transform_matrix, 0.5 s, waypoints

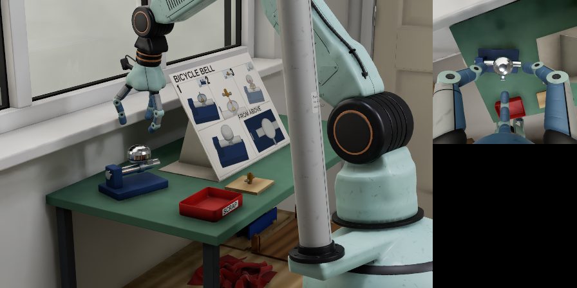R 594 93 176, 21 3 -98, -43 -90 -12, 70, tips 0 -43 146, 37 21 147, -37 21 147. Camera -856 997 612, 76 -59 -28, -62 -79 -1
matrix: 0.879 -0.425 0.214 0.594 -0.441 -0.897 0.030 0.093 0.180 -0.121 -0.976 0.176; gripper: 0.070; thumb: 0.000 -0.043 0.146; index: 0.037 0.021 0.147; middle: -0.037 0.021 0.147

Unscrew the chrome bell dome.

matrix: 0.555 -0.830 0.050 0.597 -0.832 -0.555 0.004 0.099 0.024 -0.044 -0.999 0.139
